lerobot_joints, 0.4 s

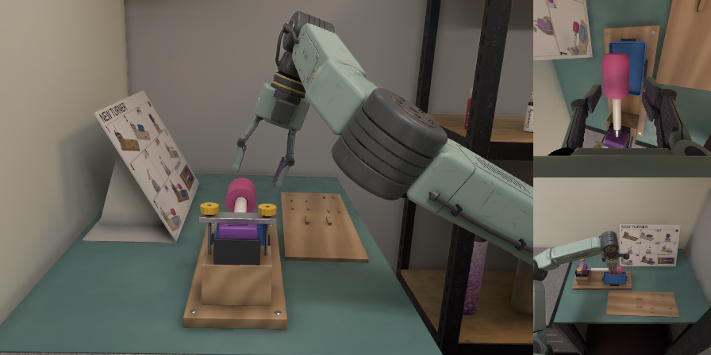R joints -24 115 70 96 81 103 9, 698 -231 164, 31 1 -95, -95 -9 -31, 66. Torso joints 608. Base. Camera 636 628 392, 5 -96 -27, -100 -6 3
{"j1.pos": -23.5, "j2.pos": 114.5, "j3.pos": 70.0, "j4.pos": 96.0, "j5.pos": 81.0, "j6.pos": 102.5, "j7.pos": 8.6, "grip.pos": 55, "t1.pos": 608.1, "forward.pos": 0.0, "left.pos": 0.0, "turn_left.pos": 0.0}

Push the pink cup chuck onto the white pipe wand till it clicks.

{"j1.pos": -25.9, "j2.pos": 116.0, "j3.pos": 65.4, "j4.pos": 99.5, "j5.pos": 77.6, "j6.pos": 105.6, "j7.pos": 5.8, "grip.pos": 55, "t1.pos": 606.9, "forward.pos": 0.0, "left.pos": 0.0, "turn_left.pos": 0.0}
